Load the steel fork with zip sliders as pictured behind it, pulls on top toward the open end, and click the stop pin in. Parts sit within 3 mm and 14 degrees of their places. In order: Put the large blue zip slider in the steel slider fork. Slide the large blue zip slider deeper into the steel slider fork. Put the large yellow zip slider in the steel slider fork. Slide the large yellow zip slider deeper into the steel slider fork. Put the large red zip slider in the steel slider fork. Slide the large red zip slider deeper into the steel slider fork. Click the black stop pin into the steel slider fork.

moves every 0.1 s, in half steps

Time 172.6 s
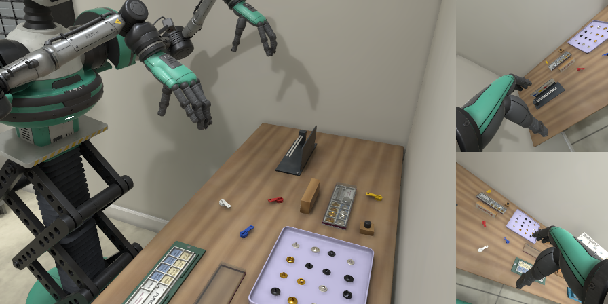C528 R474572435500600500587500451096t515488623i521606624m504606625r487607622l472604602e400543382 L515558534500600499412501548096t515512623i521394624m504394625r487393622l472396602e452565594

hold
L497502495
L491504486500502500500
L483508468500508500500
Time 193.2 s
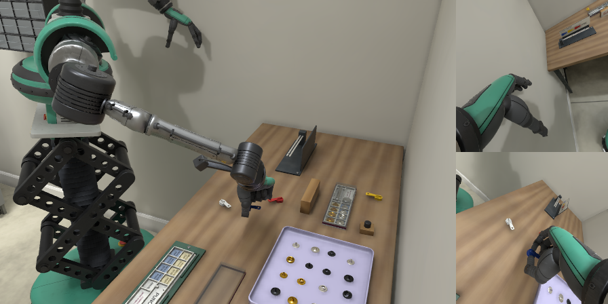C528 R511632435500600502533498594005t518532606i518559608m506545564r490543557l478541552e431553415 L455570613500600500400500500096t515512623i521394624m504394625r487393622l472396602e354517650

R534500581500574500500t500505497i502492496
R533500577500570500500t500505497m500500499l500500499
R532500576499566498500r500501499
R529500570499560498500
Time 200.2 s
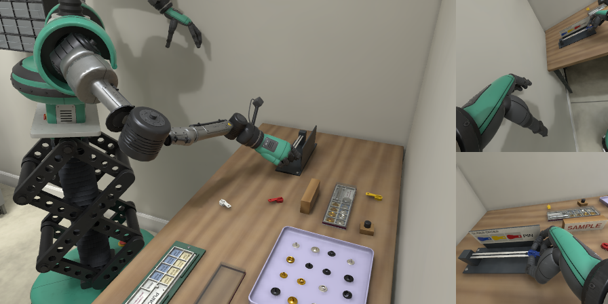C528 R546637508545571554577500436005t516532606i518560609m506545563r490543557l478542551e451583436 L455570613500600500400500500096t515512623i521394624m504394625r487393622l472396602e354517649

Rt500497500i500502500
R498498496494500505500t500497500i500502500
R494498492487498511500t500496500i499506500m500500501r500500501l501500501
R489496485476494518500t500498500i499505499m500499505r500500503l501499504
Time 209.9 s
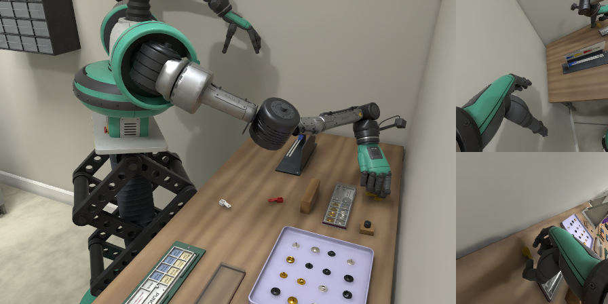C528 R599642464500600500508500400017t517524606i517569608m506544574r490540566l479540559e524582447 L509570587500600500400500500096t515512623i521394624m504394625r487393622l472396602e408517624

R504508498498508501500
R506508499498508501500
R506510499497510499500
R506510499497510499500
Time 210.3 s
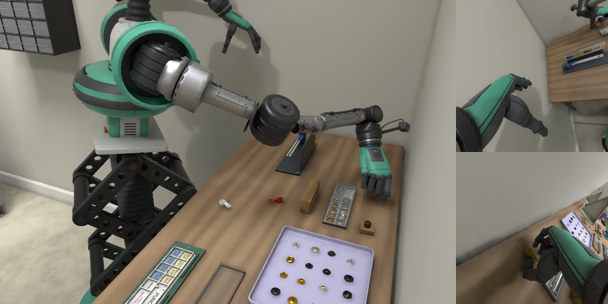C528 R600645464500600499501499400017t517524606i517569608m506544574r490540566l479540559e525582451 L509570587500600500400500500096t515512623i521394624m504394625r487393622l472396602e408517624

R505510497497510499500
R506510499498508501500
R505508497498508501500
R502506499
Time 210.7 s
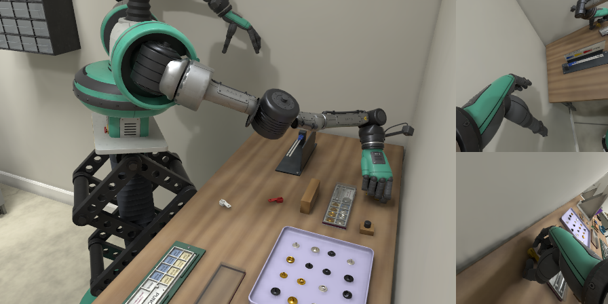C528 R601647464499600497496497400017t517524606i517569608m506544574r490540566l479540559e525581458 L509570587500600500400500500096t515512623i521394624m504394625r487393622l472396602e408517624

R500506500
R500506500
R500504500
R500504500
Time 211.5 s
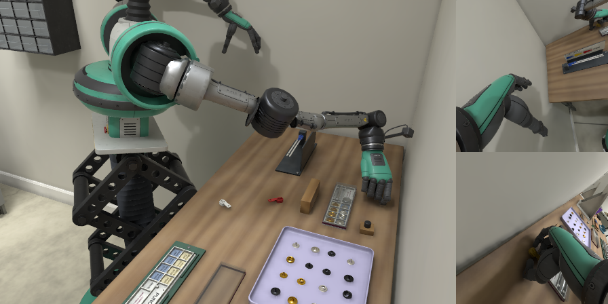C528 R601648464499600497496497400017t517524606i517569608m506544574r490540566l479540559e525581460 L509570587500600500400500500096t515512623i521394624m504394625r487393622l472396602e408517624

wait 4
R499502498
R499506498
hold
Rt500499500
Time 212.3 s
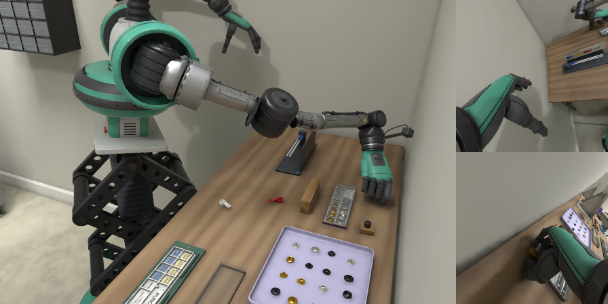C528 R601648464500600498496498400017t517525606i517569608m506544574r490540566l479540559e525581460 L509570587500600500400500500096t515512623i521394624m504394625r487393622l472396602e408517624

R499506498
Rt500499501
Ri499500500
Rt500503501i500497501
R500508500t500504501i500496501
R499510498i501495500
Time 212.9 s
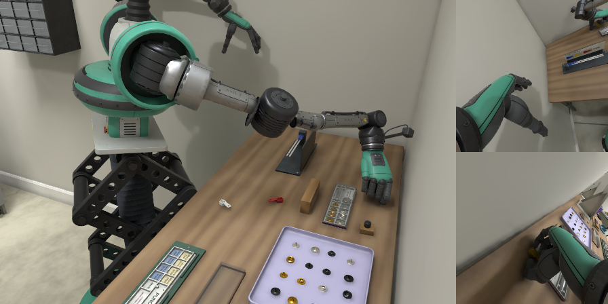C528 R601648464500600498495498400014t517526606i517566608m506544574r490540566l479540559e525581460 L509570587500600500400500500096t515512623i521394624m504394625r487393622l472396602e408517624

Rt501504500i501495500
R498510496i501495500
Ri500496501
R498510496t501503501i500496501
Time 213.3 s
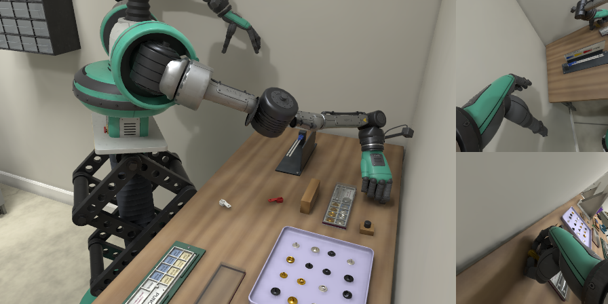C528 R601648464500600498495498400009t517529605i518561607m506544574r490540566l479540559e525581460 L509570587500600500400500500096t515512623i521394624m504394625r487393622l472396602e408517624

Rt500503501i500496501
Rt500504501i500496501
Rt500501500i500499500
Rt501503499i501496498m500500498r500501498l500500498
Rt501506497i501494496m500500497r500500497
Ri501493497m500500497l500500497
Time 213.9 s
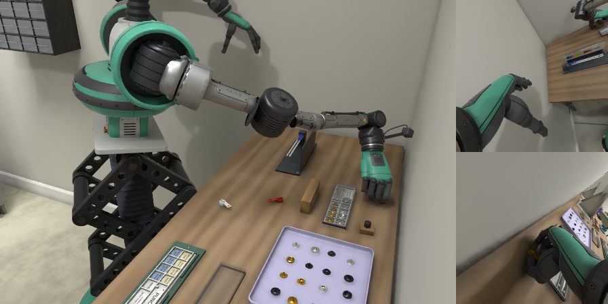C528 R601648464500600497495497400006t517531606i518560607m506544573r490540565l479540558e525581460 L509570587500600500400500500096t515512623i521394624m504394625r487393622l472396602e408517624

R499512498t500506498i501492497m500500497r500500497
Rt501506498m500500497r500500497l501501498
Rm500500497r500500497l501501498
hold
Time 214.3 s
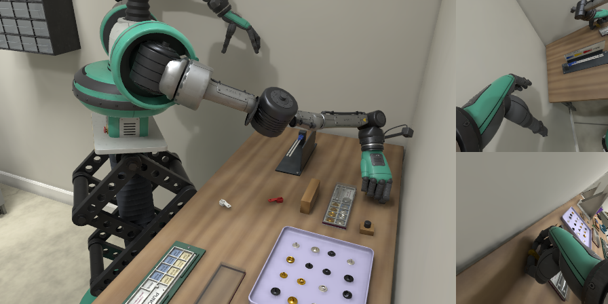C528 R601648464500600497496497400005t517532606i518561607m507544569r491540561l479540555e525581460 L509570587500600500400500500096t515512623i521394624m504394625r487393622l472396602e408517624

R502502499500500500500m500500497r500500497l500500498
R502500499
R500496500t501506497m500500497r499501497l500500498
R496488500
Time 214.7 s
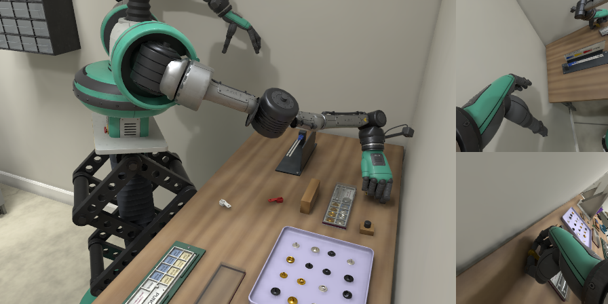C528 R601648464500600497496497400005t517532606i518561608m507544565r490540558l479540553e525581459 L509570587500600500400500500096t515512623i521394624m504394625r487393622l472396602e408517624

R492476502i502491496m500501498l500501498
R480464505
R468456507503502501500m500501498r500501499l500501499
R465450506
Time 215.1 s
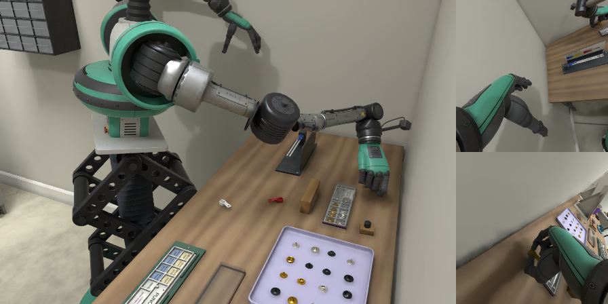C528 R598641465500600498495498400006t518532607i519560608m507545563r490541557l478542551e525582451 L509570587500600500400500500096t515512623i521394624m504394625r487393622l472396602e408517624

R475446503503500501500
R500446500r500502499
R526450494503500501500
R536460492
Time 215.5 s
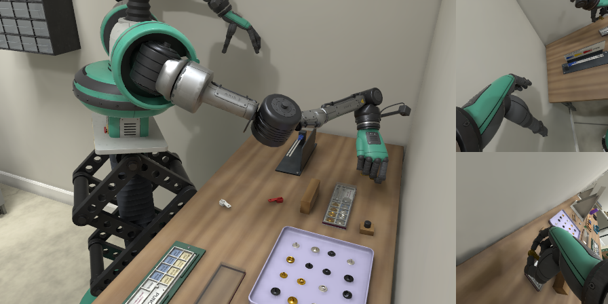C528 R597631465500600499495499400006t518532607i519560608m507545562r490543556l478542551e525579447 L509570587500600500400500500096t515512623i521394624m504394625r487393622l472396602e408517624

R530474492
R518486496
hold
hold
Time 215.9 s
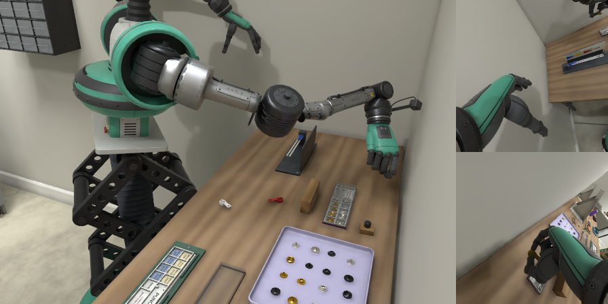C528 R601627464500600500495500400006t518532607i519560608m507545562r490543556l478542551e527576451 L509570587500600500400500500096t515512623i521394624m504394625r487393622l472396602e408517624

hold
B499501500
B494506500
B486515500
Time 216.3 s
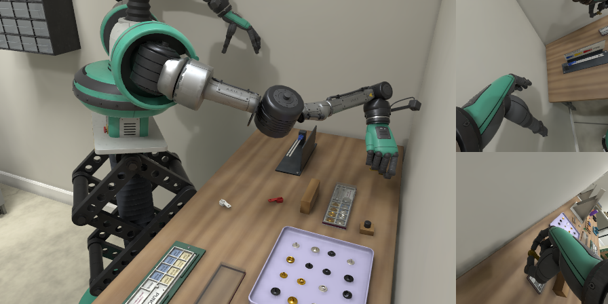C528 R600628464499600500495500400006t518532607i519560608m507545562r490543556l478542551e526576451 L509570588500600501400500500096t515512623i521394624m504394625r487393622l472396602e407517624

B477525500
B470531500
B467534501
B468534501
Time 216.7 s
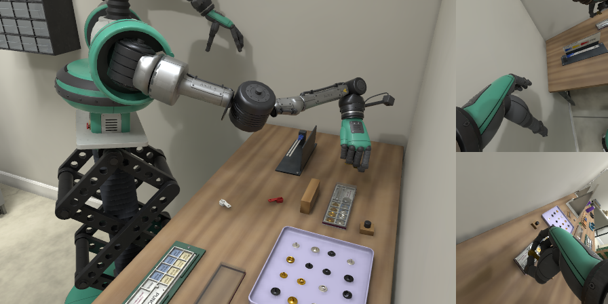C528 R584627473500600500495500400006t518532607i519560608m507545562r490543556l478542551e512576458 L492570596500600500400500500096t515512623i521394624m504394625r487393622l472396602e393517631

B472530500
B478522500
B487513500
hold
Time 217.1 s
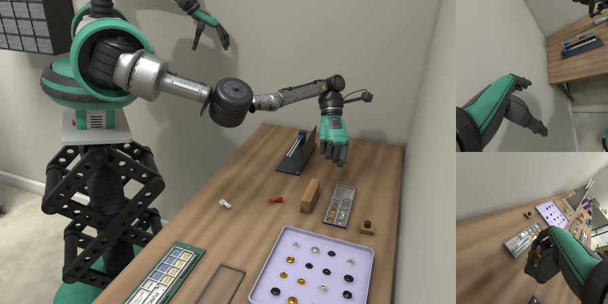C528 R573627478500600500495500400006t518532607i519560608m507545562r490543556l478542551e500576464 L481570601501600500400501500096t515512623i521394624m504394625r487393622l472396602e381517637

hold
hold
hold
hold
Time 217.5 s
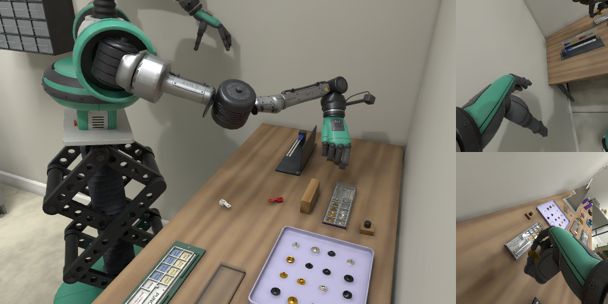C528 R575628477500600500495500400006t518532607i519560608m507545562r490543556l478542551e500576464 L483570601500600500400500500096t515512623i521394624m504394625r487393622l472396602e381517637

hold
hold
hold
hold
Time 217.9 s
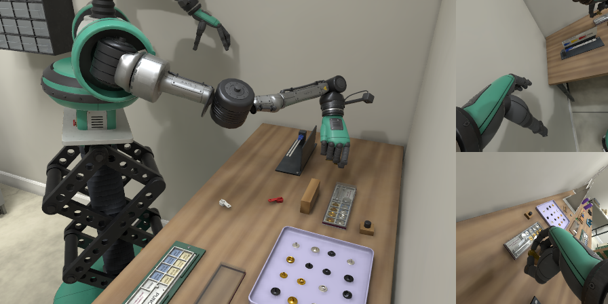C528 R574628478500600500495500400006t518532607i519560608m507545562r490543556l478542551e500576464 L482570601500600500400500500096t515512623i521394624m504394625r487393622l472396602e381517637

hold
R500490500
R498482501
R493468503500496500500
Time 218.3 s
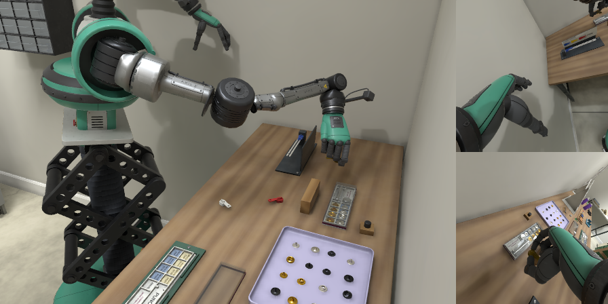C528 R574625478500600500495500400006t518532607i519560608m507545562r490543556l478542551e500576464 L482570601500600500400500500096t515512623i521394624m504394625r487393622l472396602e381517637

R485460510500488500500e500490467
R467458520500474500500e497476437
R444468531500460500500e490474418
R418484542501446502500e480486412
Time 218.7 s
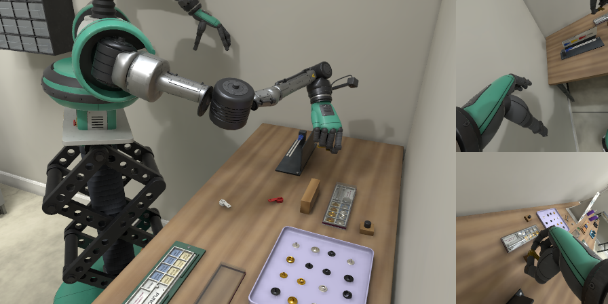C528 R567618482501600500516499401006t518532607i519560608m507545562r490543556l478542551e499572453 L482570601500600500400500500096t515512623i521394624m504394625r487393622l472396602e381517637

R403496548501436502500
R397502554501430502500
R400504555501430502500
R414512548501440502500
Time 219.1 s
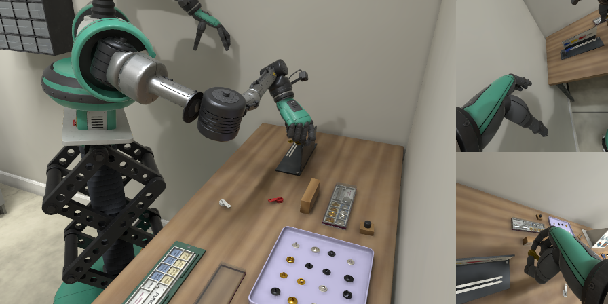C528 R547618493501600500559499419006t518532607i519560608m507545562r490543556l478542551e494573438 L482570601500600500400500500096t515512623i521394624m504394625r487393622l472396602e381517637

R431526537499452503500
R457544525501468502500
R474558515501482502500e491512491
R489560505501492502500
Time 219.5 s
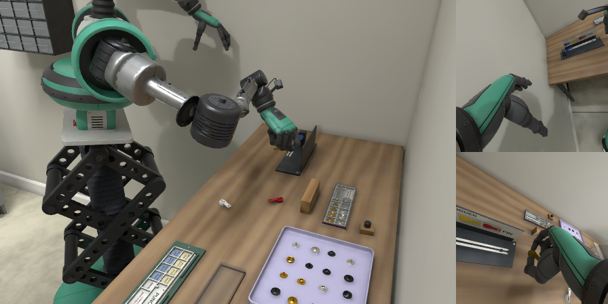C528 R539628497500600500574499433006t518532607i519560608m507545562r490543556l478542551e491575434 L482570601500600500400500500096t515512623i521394624m504394625r487393622l472396602e381517637

R496554502
R500540500
R500526500
hold
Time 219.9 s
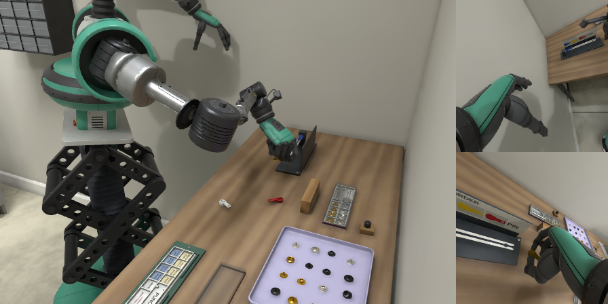C528 R539635497500600500574500433006t518532607i519560608m507545562r490543556l478542551e490577435 L482570601500600500400500500096t515512623i521394624m504394625r487393622l472396602e381517637

hold
hold
R500500500
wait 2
R503504510500504500500
R505508520500508500500
R513510527500510500500
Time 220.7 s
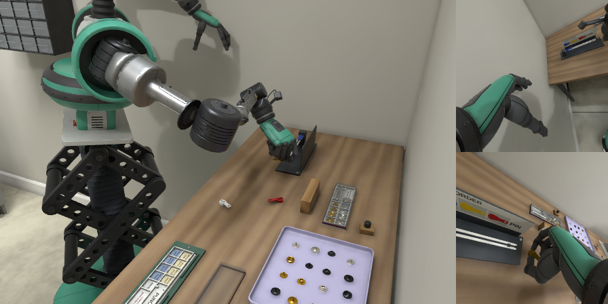C528 R539636499500600500573500431006t518532607i519560608m507545562r490543556l478542551e491579437 L482570601500600500400500500096t515512623i521394624m504394625r487393622l472396602e381517637

R518510524500508500500
R518506518500506500500
R512502507
hold
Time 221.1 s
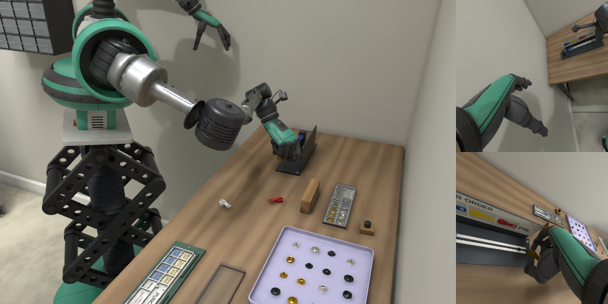C528 R542638503500600500569500428006t518532607i519560608m507545562r490543556l478542551e493580443 L482570601500600500400500500096t515512623i521394624m504394625r487393622l472396602e381517637

R502500499
hold
R500500500
hold
R501498502
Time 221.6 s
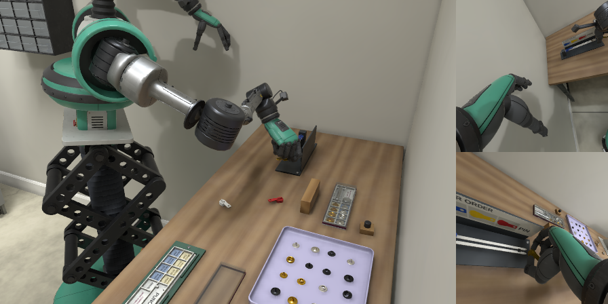C528 R543638503500600500570500428006t518532607i519560608m507545562r490543556l478542551e493580443 L482570601500600500400500500096t515512623i521394624m504394625r487393622l472396602e381517637

R503498505
R503498507
R503500507501500497500
R503500507503504496500
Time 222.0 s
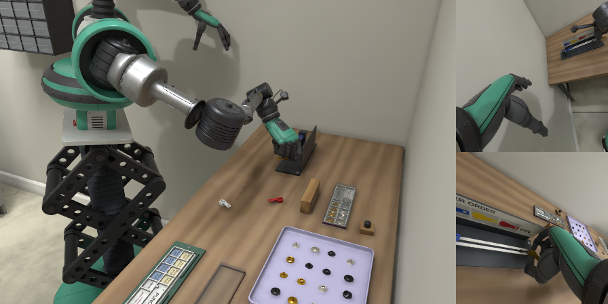C528 R543638504501600500569500428006t518532607i519560608m507545562r490543556l478542551e493581444 L482570601500600500400500500096t515512623i521394624m504394625r487393622l472396602e381517637

R503500510503506496500
R500500500500500500500
R498500496500500500500
hold
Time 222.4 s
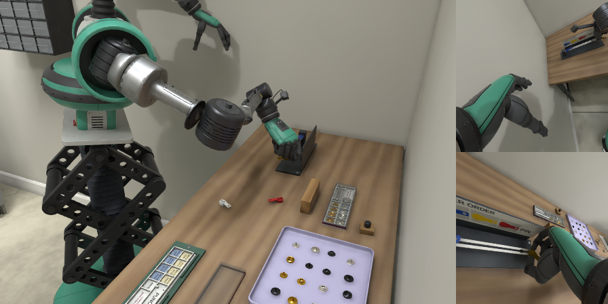C528 R543638504502600501568500426006t518532607i519560608m507545562r490543556l478542551e493581444 L482570601500600500400500500096t515512623i521394624m504394625r487393622l472396602e381517637

R500498500
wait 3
R497500499500502500500
R496500495
hold
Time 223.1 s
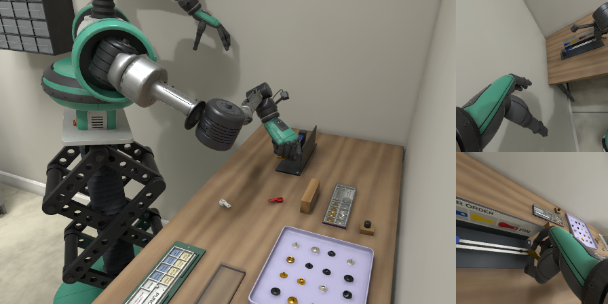C528 R543638504502600501567500426006t518532607i519560608m507545562r490543556l478542551e493581444 L482570601500600500400500500096t515512623i521394624m504394625r487393622l472396602e381517637

hold
hold
hold
R501500502499496503500
R504502503497492504500
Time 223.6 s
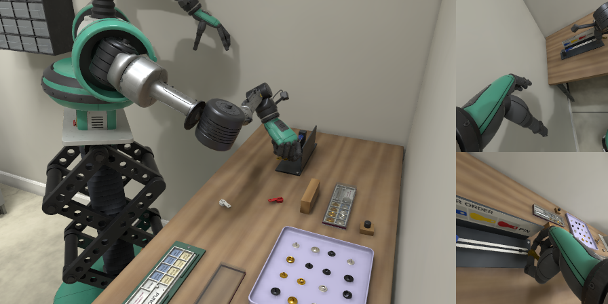C528 R543638504501600501567500426006t518532607i519560608m507545562r490543556l478542551e493581444 L482570601500600500400500500096t515512623i521394624m504394625r487393622l472396602e381517637

R504502505
R503500505500500500500
R500500500500500500500
R499500498500500500500
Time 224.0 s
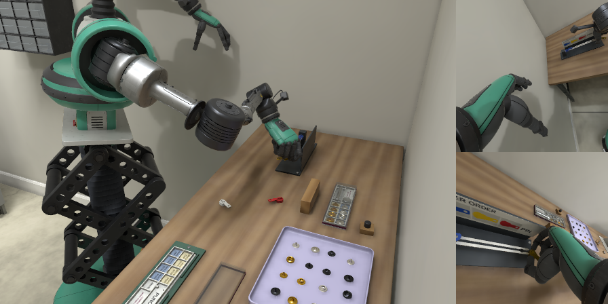C528 R543638504500600500569500428006t518532607i519560608m507545562r490543556l478542551e493581444 L482570601500600500400500500096t515512623i521394624m504394625r487393622l472396602e381517637

hold
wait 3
R499500498
R496500497
hold
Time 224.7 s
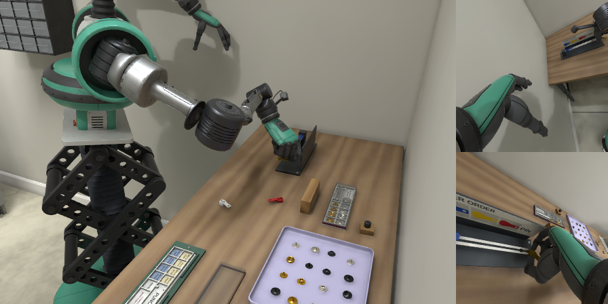C528 R543638504500600500569500428006t518532607i519560608m507545562r490543556l478542551e493581444 L482570601500600500400500500096t515512623i521394624m504394625r487393622l472396602e381517637

hold
hold
R500496500
R502494499
R503492501
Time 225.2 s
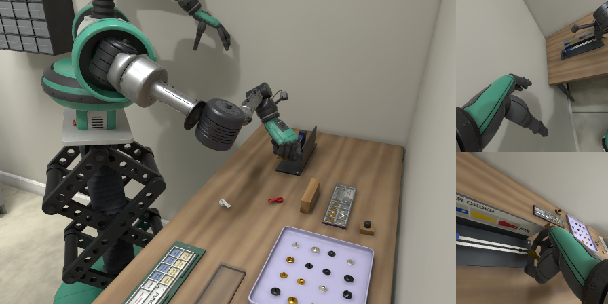C528 R543638504500600500569500428006t518532607i519560608m507545562r490543556l478542551e493581443 L482570601500600500400500500096t515512623i521394624m504394625r487393622l472396602e381517637

R504496505
R503498507502502499500
R503498507503506496500
R504498509503508496500
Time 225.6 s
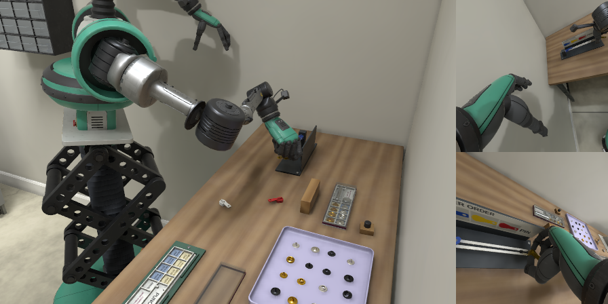C528 R544637504502600501567500426006t518532606i519560608m507545562r490543556l478542551e493581444 L482570601500600500400500500096t515512623i521394624m504394625r487393622l472396602e381517637

R503500510503508496500i501492496
R497500499500498500500
hold
Ri502491495
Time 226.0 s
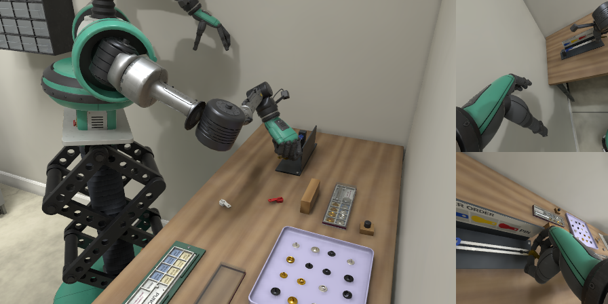C528 R544637505502600502567500426005t518533606i518561609m507545562r490543556l478542551e493581444 L482570601500600500400500500096t515512623i521394624m504394625r487393622l472396602e381517637

hold
hold
hold
R497498499
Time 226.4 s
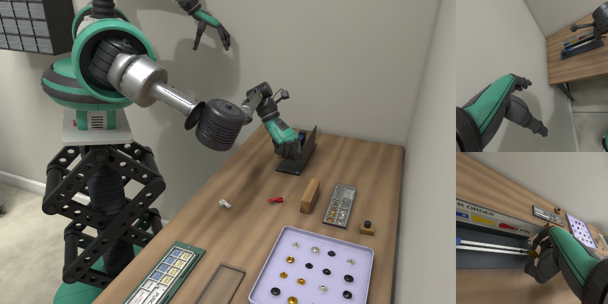C528 R543637504502600502567500426005t518533606i519561609m507545562r490543556l478542551e493581444 L482570601500600500400500500096t515512623i521394624m504394625r487393622l472396602e381517637

R496500495
R496500495
hold
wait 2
R499500498
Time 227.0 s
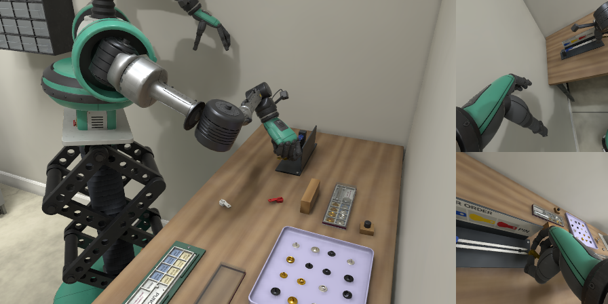C528 R543637504502600502567500426005t518533606i519561609m507545562r490543556l478542551e493581443 L482570601500600500400500500096t515512623i521394624m504394625r487393622l472396602e381517637

R497500495
R491500486
R483498475
R469500457
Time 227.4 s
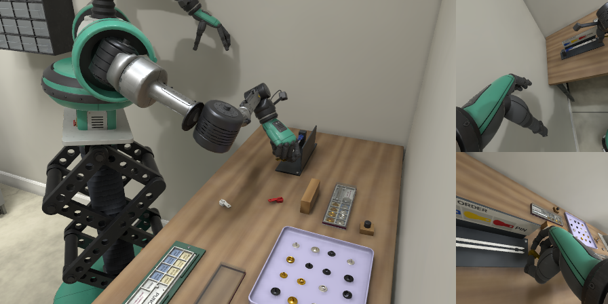C528 R542637502502600502567500426005t518533606i519561609m507545562r490543556l478542551e492581441 L482570601500600500400500500096t515512623i521394624m504394625r487393622l472396602e381517637

R455502444499500503500
R444508434
R443514432499502503500
R450524442499502503500
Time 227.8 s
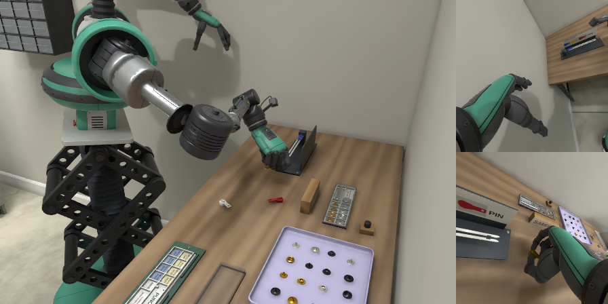C528 R531639489501600501567500425005t518533606i519561609m507545562r490543556l478542551e485579428 L482570601500600500400500500096t515512623i521394624m504394625r487393622l472396602e381517637

R461528456497500504500
R476526474
R487520486
hold
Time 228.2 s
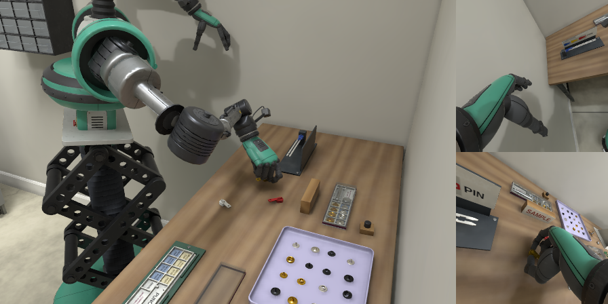C528 R526644483500600500567500426005t518533606i519561609m507545562r490543556l478542551e481578423 L482570601500600500400500500096t515512623i521394624m504394625r487393622l472396602e381517637

hold
R500500500
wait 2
R500502500t501505498i501490494
R500506500
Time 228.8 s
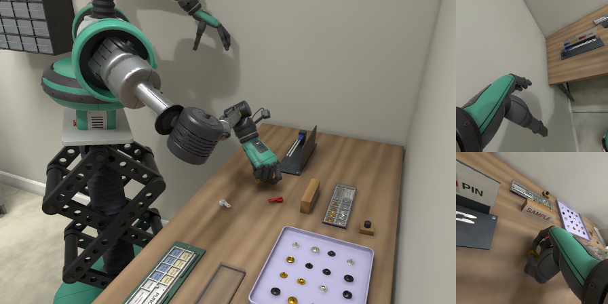C528 R525645482500600500567500425006t518532606i519560608m507545562r490543556l478542551e481578423 L482570601500600500400500500096t515512623i521394624m504394625r487393622l472396602e381517637

R500510500e503496501
R502510499
R502508499
R500508500
